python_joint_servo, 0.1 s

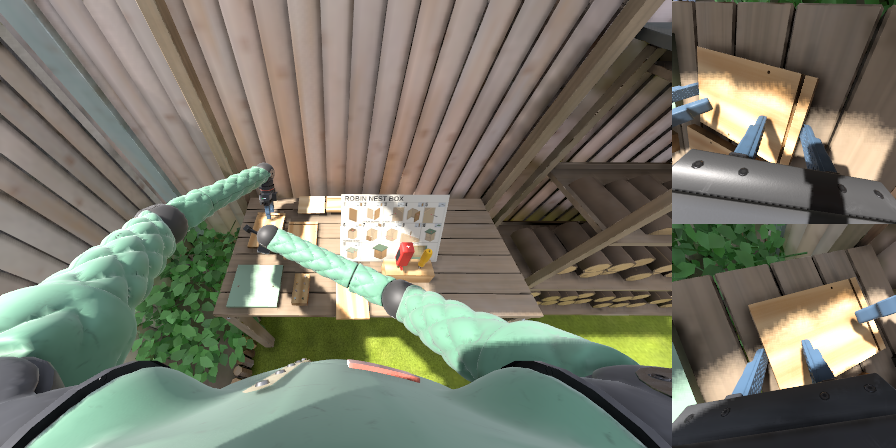R joints 31 -1 -66 77 13 -60 -16, 693 325 789, 41 37 -83, 91 -19 37, 49. L joints 56 28 -74 50 75 -92 -71, 858 328 790, -41 1 -91, 91 -3 -41, 48. Torso joints 891. Base. Head 0 52. Camera 142 6 1643, 61 0 -79, 0 -100 0
right.servo_j([0.535, -0.025, -1.146, 1.350, 0.228, -1.054, -0.283])
right.gripper.move(0.049)
left.servo_j([0.980, 0.483, -1.297, 0.865, 1.313, -1.611, -1.244])
left.gripper.move(0.048)
torso.move(0.891)
base.move(0.000, 0.000, 0.000)
head.move(0.000, 0.906)

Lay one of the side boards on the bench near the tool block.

right.servo_j([0.545, -0.024, -1.137, 1.369, 0.217, -1.073, -0.278])
right.gripper.move(0.045)
left.servo_j([0.982, 0.503, -1.292, 0.906, 1.322, -1.645, -1.224])
left.gripper.move(0.045)
